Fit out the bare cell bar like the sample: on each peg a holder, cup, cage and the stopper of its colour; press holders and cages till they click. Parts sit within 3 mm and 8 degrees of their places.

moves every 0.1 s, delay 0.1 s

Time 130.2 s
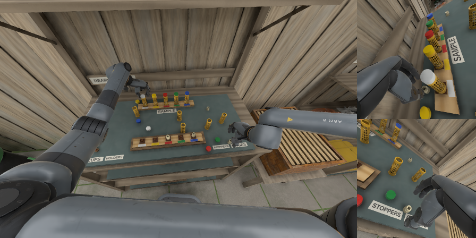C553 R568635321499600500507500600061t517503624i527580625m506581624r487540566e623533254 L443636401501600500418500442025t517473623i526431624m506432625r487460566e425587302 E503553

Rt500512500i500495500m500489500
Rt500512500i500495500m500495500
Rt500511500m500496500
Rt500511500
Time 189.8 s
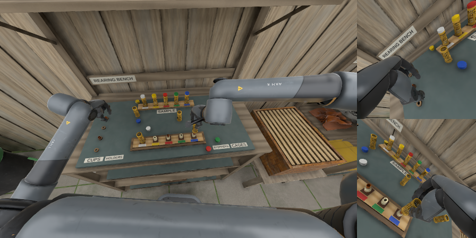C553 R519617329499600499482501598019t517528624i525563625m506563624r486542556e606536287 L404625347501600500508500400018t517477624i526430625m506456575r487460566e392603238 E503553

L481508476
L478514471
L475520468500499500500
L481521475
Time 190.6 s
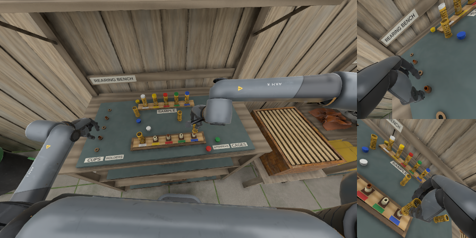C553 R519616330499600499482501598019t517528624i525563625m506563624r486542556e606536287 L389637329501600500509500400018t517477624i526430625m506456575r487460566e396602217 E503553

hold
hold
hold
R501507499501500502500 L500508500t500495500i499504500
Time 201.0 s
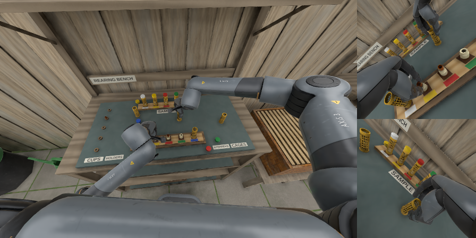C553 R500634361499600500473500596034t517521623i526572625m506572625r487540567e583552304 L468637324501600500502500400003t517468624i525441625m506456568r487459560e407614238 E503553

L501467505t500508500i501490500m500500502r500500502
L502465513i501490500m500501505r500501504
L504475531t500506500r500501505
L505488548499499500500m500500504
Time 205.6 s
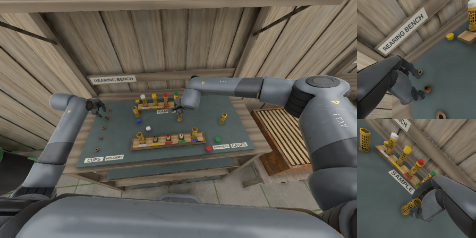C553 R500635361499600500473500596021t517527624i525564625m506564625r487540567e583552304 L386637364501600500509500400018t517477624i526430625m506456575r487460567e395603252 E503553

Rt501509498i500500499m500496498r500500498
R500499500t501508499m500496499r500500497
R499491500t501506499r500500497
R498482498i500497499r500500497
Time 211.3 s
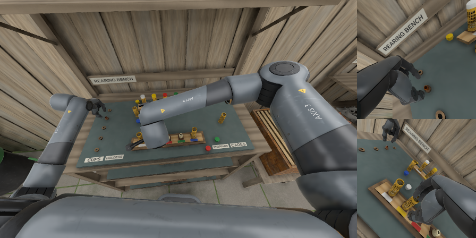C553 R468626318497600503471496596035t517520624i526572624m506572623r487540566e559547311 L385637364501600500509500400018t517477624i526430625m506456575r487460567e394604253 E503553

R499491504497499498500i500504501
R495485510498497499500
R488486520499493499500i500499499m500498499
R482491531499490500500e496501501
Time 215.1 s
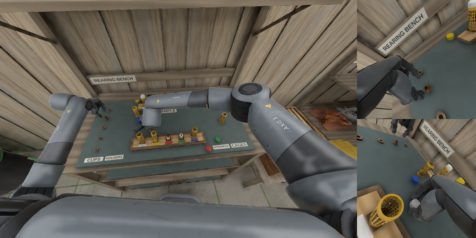C553 R455645342499600499449500586020t517528623i525564625m506564625r487540564e549560309 L386637364501600500509500400018t517477624i526430625m506456575r487460567e395603252 E503553

R500472499r500500497
R500464498
R499459496r500501497
R498460491e507482501
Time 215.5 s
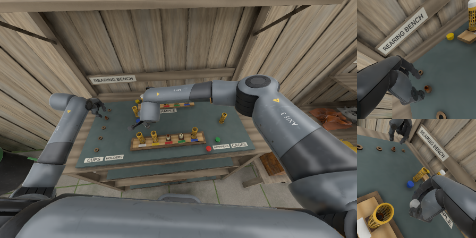C553 R455634342499600499449500586020t517528623i525564625m506564625r487540560e551554310 L386637364501600500509500400018t517477624i526430625m506456575r487460567e395603252 E503553

R495468479 Le499498500
R492478468r500501498
R491488464500500500500
R491493468
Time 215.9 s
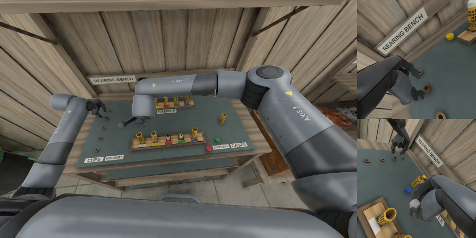C553 R453621334499600499449500586020t517528623i525564625m506564625r487541558e552548310 L386637364501600500509500400018t517477624i526430625m506456575r487460567e394603252 E503553

R494499475
R496500483
R499500492
R500500497
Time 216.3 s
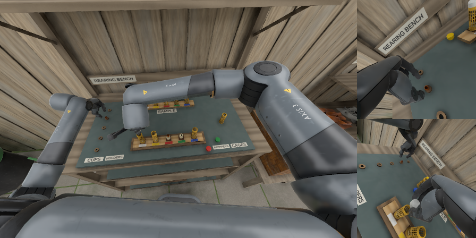C553 R450619323499600500449500586020t517528623i525564625m506564625r487542556e550546310 L386637364501600500509500400018t517477624i526430625m506456575r487460567e395603252 E503553

hold
hold
R501505499499500500500 L501509500t500498500i500503500
R502510498498500500500 L502517501499499501500t500495500i499506499m500500499r500500499
R501511499 L501520501t500498500i500503500m500499500r500500501
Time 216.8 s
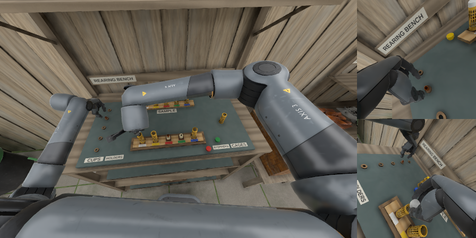C553 R450620322499600499449500586020t517528623i525564625m506564625r487542556e549547310 L386638364501600500509500400017t517477624i526431625m506456575r487460567e395604252 E503553

R500509500 L500517501500500500500t500498500i500503500r500500501
R500507500 L500514500t500495499i499505499m500500499r500500499
R500506500 L500510499t500499500i500502500m500501500r500500499
R501506500500497501500 Lt500499500i500499500
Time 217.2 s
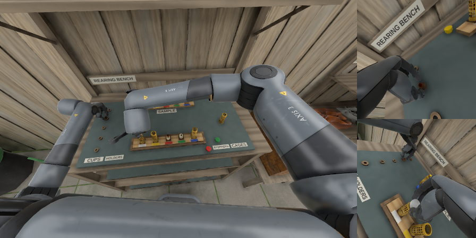C553 R450624321499600498449502586020t517528623i525564625m506564625r487542556e549549310 L386646364501600499510499400011t517473623i525436625m506456574r487460567e397605252 E503553

R501505500500495501500 Lm500500501r500500501
R501503500500499500500
R501500500500504499500
R500500500
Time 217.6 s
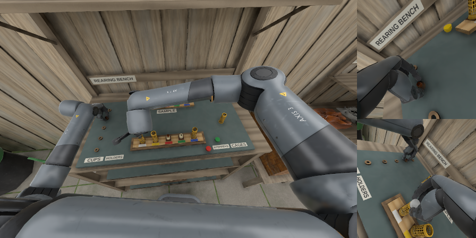C553 R450625322498600498446501584019t517528623i525564625m506564624r487542556e550549310 L386647364501600499510499400010t517472623i525435625m506456575r487460567e397605252 E503553

L500500500
hold
hold
R501500500500501500500t501507498i500496499m500497499r500501500 Lt500498500i500503500
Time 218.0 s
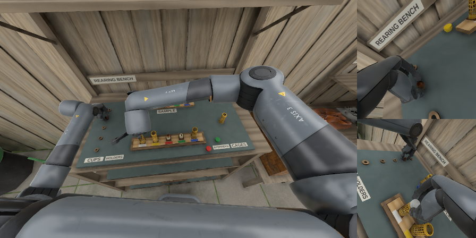C553 R450625321499600498449501586019t517528623i525564625m506564624r487542556e549549310 L386647364501600499510499401010t517472623i525435625m506456575r487460567e397605252 E503553

Rt500502500i500499500m500499500r500501500 Lt500495500i500505500
R500500500500501500500t500499500i500501500m500501500r500499500 L501500500
R501499500t500499500i500501500m500501500r500499500 Lt500496500i500505500
R501494500t500498500i500502500m500502500 Lt500496500i499505500
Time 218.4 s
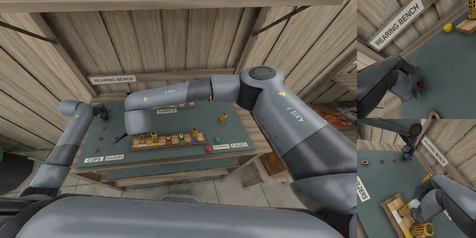C553 R450625321499600498449501586021t516527624i525565625m506565625r486543556e549549310 L386647364501600499510499401004t517468623i525439625m506456575r487460567e397605252 E503553

R501488500t500498500i500502500m500502500 Lt500501500i500501500
R502486495501500500500t500495500i501507500m500506500r500500502 Lt501497499i500504498m500500499r500500499
R505489489t500494500i501508500m500507500r500499505 Lt501495498i500506497m500500497r500500497
R507495487r500498506 Lt501494498
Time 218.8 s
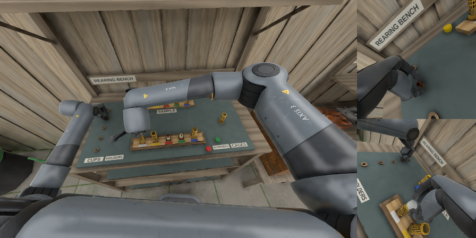C553 R451621321499600498450501586027t516524624i525568625m506568625r487542557e550547310 L386647364501600499510499401002t517468623i525441625m506456575r487460567e397605252 E503553

R508500487501500500500r500499506 L500500500t501493498i500506498m500500497r500500497
R505505491r500500505 Lt501492498i499507498m500500497r500500497
R502508497r500500504 Li499508498m500500497r500500497
R500511500500498499500 Lm500500497r500500497
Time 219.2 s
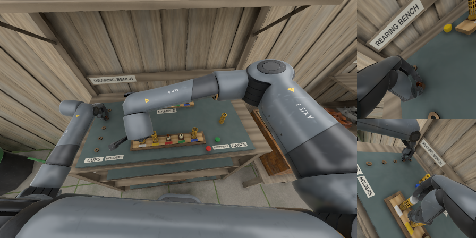C553 R454621316498600500450499586038t516520624i526574625m506574625r487540564e551546310 L386647364501600499510499401000t516466623i524443624m506456571r487460563e397605252 E503553

R501512501500496499500
R502515500499494499500t501500500 Lm500500497r500500497
R503516500499493499500m500502501
R502516500498500499500i500501500m500503501 L499499501m500500497r500499498
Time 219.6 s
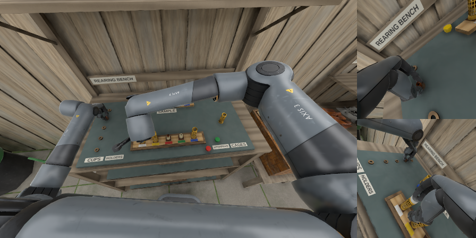C553 R453623317498600501445498584036t516519624i526573625m506572624r487540567e552546311 L386647364501600499510499401000t516466623i524443625m506456568r487460560e397606253 E503553

R500514499497508498500m500504502 L499495502
R499506499497507497500m500505502 L500486501
R502498499497503497500 L504478500m500499498r500499499
R508490502498503498500 L517472497500501500500
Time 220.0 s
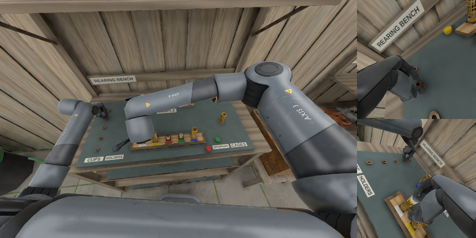C553 R453623316497600501449497586037t517519624i526573624m506572624r487540567e551547311 L386644364501600499510499401000t516465623i524443625m506456565r487459558e396605252 E503553

R517484506499505499500m500503502 L532470493
R532486511499506500500m500499500 L543473489500501500500
R544491514499507500500m500498499 L549479487
R550495518500508500500 L551485487499501500500
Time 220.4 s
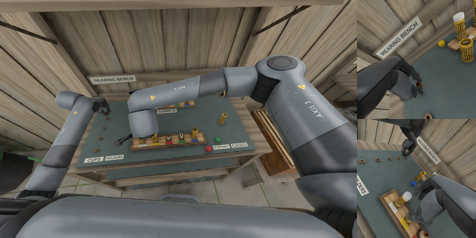C553 R461618318499600500455500589039t517520624i526574624m506576626r487540567e558543310 L398632361501600500509500400000t516465623i524443625m506455563r487458557e397605250 E503553

R551497519500508500500 L551489488499502500500
R550498519499507499500 L551491488
R550499518500507499500 L551492487
R551499518500507499500 L552494486500501500500
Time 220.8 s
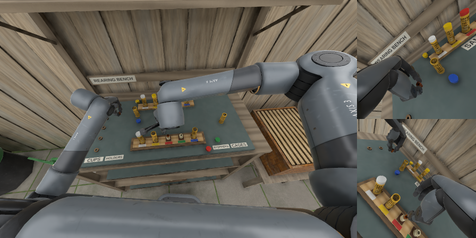C553 R482616326498600499466500594038t517520624i526574624m506574625r487540567e577539306 L420626355500600499507499400000t516465623i524443625m506455563r487458557e400608249 E503553

R551500518500507500500 L553495486
R551501519500507500500 L553496486500501499500
R551501519500507500500 L552498486500501499500
R551502519500506499500 L552499486t503493499i499508497r500499499
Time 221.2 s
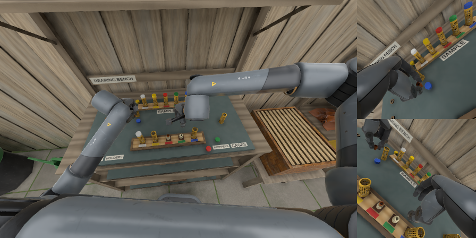C553 R504616334498600500476500597038t517520624i526574624m506574625r487540567e594536297 L443624349500600500506500400000t516465623i524443625m506455563r487458557e406612252 E503553

R551503518500506499500 L552500486500502500500
R551503518500507500500 L552501485
R550503518500507500500 L551501485e519506514
R551504518500507500500 L551503484499501500500
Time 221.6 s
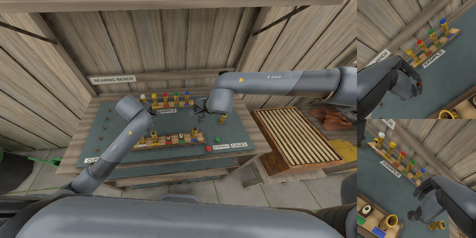C553 R526617342499600500485500599038t517520624i526574624m506574625r487540567e607535285 L465623343500600500504500400000t516466624i524443625m506455563r486457556e414616256 E503553

R551506518500507500500 L551505483
R550508518500508500500 L550506482500501499500
R548509518500508500500 L548508482500501499500
R542511515500507500500 L541510483
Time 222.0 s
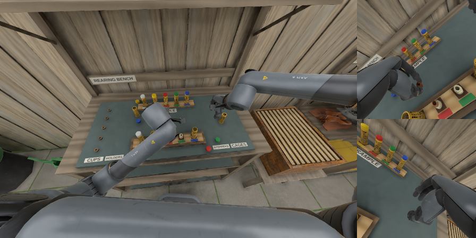C553 R548619350498600500496500600038t517520624i526574624m506574625r487540567e615535275 L487625335500600500503500400000t516466624i524443625m506455563r486457556e424618261 E503553

R535512513500506499500 L533511486500501500500
R524513509500505499500 L521511491500502500500
R514513505500504500500 L511510495
R505508502 L504507497
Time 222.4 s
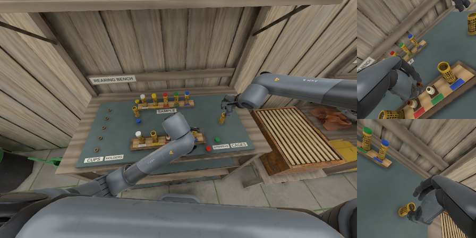C553 R563624356499600500505500600038t517520624i526574624m506574625r487540567e617536272 L501629329500600500501500400000t516466624i524443625m506455563r486457556e432620262 E503553

R501502501 L502505499
hold
hold
hold
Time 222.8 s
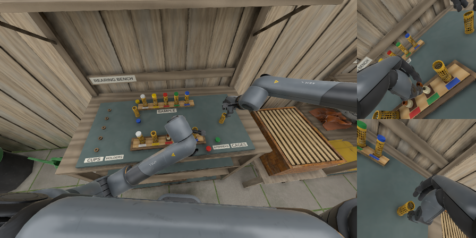C553 R565627356499600500507500600038t517520624i526574624m506574625r487540567e617537272 L503631328500600500501500400000t516466624i524443625m506455563r486457556e433620261 E503553

R498505501t500501500m500499500 L499503498e496499500
R497510502t500506499i500498500m500497499r500500499 L498505497
R498514501t500501500i500499500m500499500r500500501 L498506498
R499516500t500504500i500498500m500498500r500500499 L500506499
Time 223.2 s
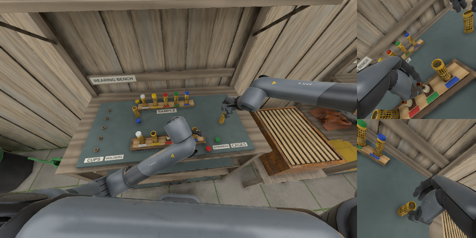C553 R565629357499600500507500600036t517521623i526574624m506573624r487540566e616538274 L503633328500600500501500400000t516466624i524443625m506455563r486457556e431620261 E503553

R500513500t500498500i500499500m500500501r500500501 L501505500
R500508500t500499500 L500503500
L499504500
L499504499
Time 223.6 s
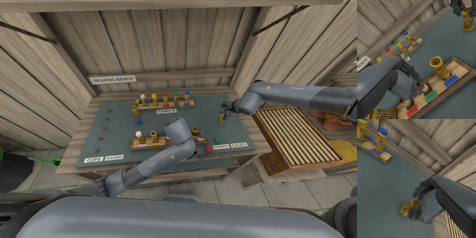C553 R564634357499600500507500600034t517522623i526572624m506572625r487540567e616541275 L503635327500600500501500400000t516466624i524443625m506455563r486457556e430620260 E503553

L500503499
R500500500
hold
hold
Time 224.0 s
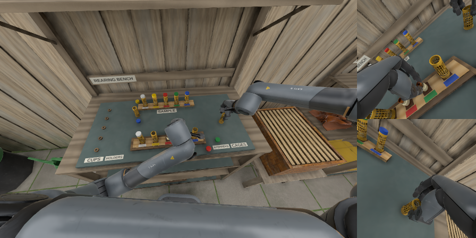C553 R564634357499600500507500600034t517522623i526572624m506572625r487540567e616541276 L503636327500600500501500400000t516466624i524443625m506455563r486457556e430620259 E503553

L500500500i499507497
L500501500t502494498i500505498
Lt502495498i500504498m500500501r500500501
L500501500t502496499i500504499m500500502r500501502
